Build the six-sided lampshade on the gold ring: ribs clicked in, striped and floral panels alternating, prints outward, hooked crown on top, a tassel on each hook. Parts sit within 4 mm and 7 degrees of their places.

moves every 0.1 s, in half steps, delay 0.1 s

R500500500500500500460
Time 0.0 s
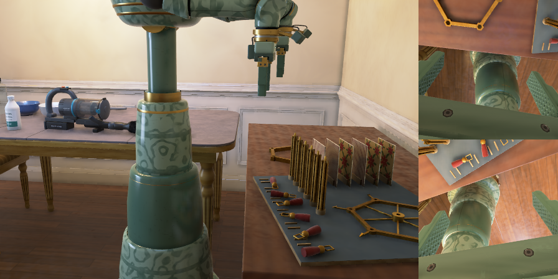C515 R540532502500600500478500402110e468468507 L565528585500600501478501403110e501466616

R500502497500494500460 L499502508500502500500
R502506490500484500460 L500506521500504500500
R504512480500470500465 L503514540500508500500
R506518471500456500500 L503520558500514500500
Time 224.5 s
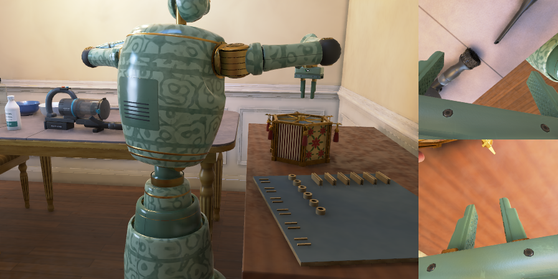C515 R608557651500600500417500556030e603507578 L435552716500600500541500409110e369518693

B500502473
B501502456
B501503444
B501503440
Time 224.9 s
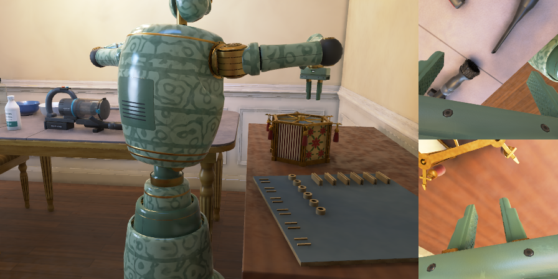C515 R614557634500600500425500566030e600507563 L449552719500600500530500405110e381518704

R499498498 B501503443
B501503454
B500502471
B500501489
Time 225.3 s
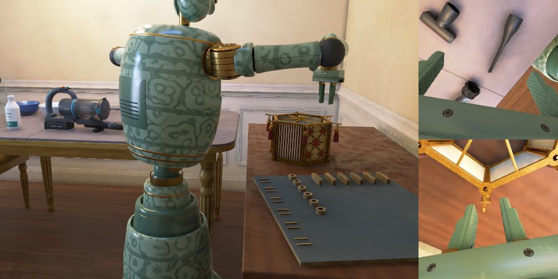C515 R618557614500600500435500576030e595507545 L467552721500600500516500401110e397518716

hold
hold
hold
hold
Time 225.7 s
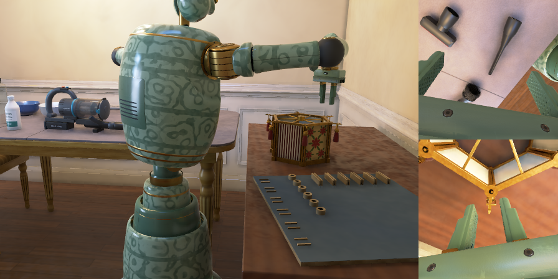C515 R618557614500600500435500576030e595507545 L467552721500600500516500401110e398518716

hold
hold
R517498501501506502500
R537496503502512506500
R564498503504524510500
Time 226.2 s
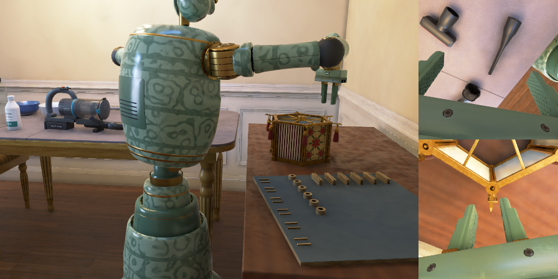C515 R622557614498600501438498579030e595507547 L467552721500600500516500401110e398518716

R584502502505536515500
R589512489504548520500
R584524472504558526500
R559540449504564529500
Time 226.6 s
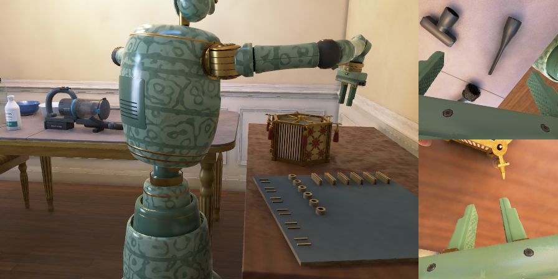C515 R640559612484598507469488594030e596509559 L467552721500600500516500401110e398518716

R530552431503566531500
R502558414500566534500e501546459
R481558405499564535500e498548425
R466554400496560535500e490542403
